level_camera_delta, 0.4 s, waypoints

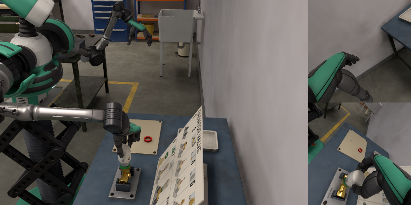R -103 575 720, -1 100 0, 24 0 97, 36, tips 15 20 124, 24 72 126, 6 71 125, -10 42 56, -22 42 51. L -85 427 1469, 0 100 0, -99 0 11, 96, tips 15 12 123, 21 -106 124, 4 -106 125, -13 -107 122, -28 -104 102. Base. Camera 726, 0 48 88, 100 0 0

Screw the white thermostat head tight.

R500503499500511500504t500498500i500502500m500502500r501499500l500500500 L501500500500500500500 B500500500
